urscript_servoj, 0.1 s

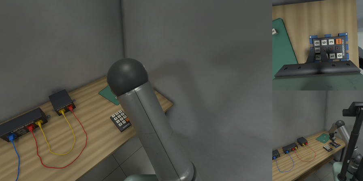R joints -43 40 -26 103 -5 34 77, 565 150 38, 22 -26 -94, -77 -64 0, 18. Torso joints 469. Base. Head 0 45. Camera 14 151 683, 71 0 -71, 1 -100 0
servoj([-0.7519, 0.6960, -0.4530, 1.7962, -0.0834, 0.5998, 1.3515])
rq_move(213)
set_torso([0.469])
set_base([0.000, 0.000, 0.0000])
set_head([0.0062, 0.7835])

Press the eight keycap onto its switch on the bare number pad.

servoj([-0.7423, 0.7229, -0.4457, 1.7912, -0.0772, 0.5788, 1.3505])
rq_move(255)
set_base([0.000, 0.000, -0.0001])
set_head([0.0088, 0.7806])
